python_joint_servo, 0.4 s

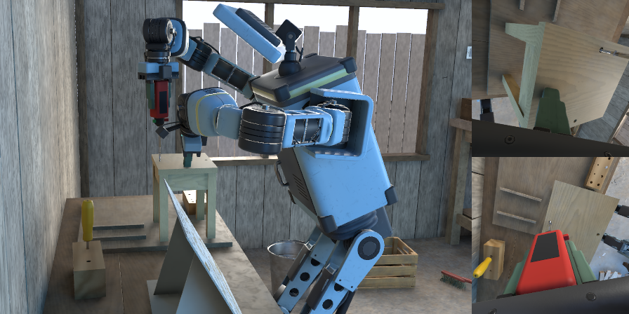R joints 141 7 -91 71 -63 102 -53, 484 1 1202, -1 -1 -100, -87 -50 2, 42. L joints 117 47 -88 122 104 -63 74, 411 80 1043, 2 -52 -86, 1 -86 52, 0. Torso joints 443. Base. Camera 617 1682 1405, -21 -96 -21, -98 21 2
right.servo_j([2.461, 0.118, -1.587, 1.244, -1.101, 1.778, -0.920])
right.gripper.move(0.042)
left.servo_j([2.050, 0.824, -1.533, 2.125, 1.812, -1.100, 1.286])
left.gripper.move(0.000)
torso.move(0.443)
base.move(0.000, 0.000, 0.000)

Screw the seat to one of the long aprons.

right.servo_j([2.458, 0.119, -1.587, 1.244, -1.104, 1.777, -0.921])
right.gripper.move(0.030)
left.servo_j([2.043, 0.819, -1.545, 2.123, 1.801, -1.102, 1.288])
